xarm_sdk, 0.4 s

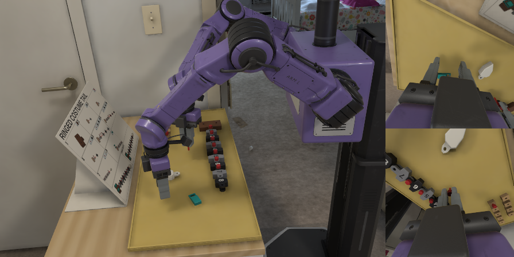R 480 34 875, 0 0 -100, 95 -33 0, 12. L 533 261 856, -1 0 -100, 32 -95 0, 49. Base. Camera 328 1081 1500, 11 -87 -48, -99 -8 -8
right.set_servo_cartesian([480.1, 34.3, 875.2, 179.9, 0.0, 70.9])
right.set_gripper_position(107)
left.set_servo_cartesian([533.1, 261.2, 856.0, 180.0, 0.4, 18.8])
left.set_gripper_position(442)
base.move(0.0, 0.0, 0.0)

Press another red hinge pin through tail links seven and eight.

right.set_servo_cartesian([386.8, 132.2, 870.5, 180.0, -0.1, 99.9])
right.set_gripper_position(0)
left.set_servo_cartesian([540.9, 264.4, 856.9, 180.1, 0.0, 14.7])
